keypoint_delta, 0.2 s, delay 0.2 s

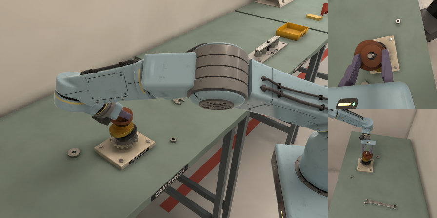R -105 498 677, 47 71 52, 74 0 -67, 45. Camera 639, 0 58 82, 100 0 0

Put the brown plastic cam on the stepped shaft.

R500513500507499494493499506
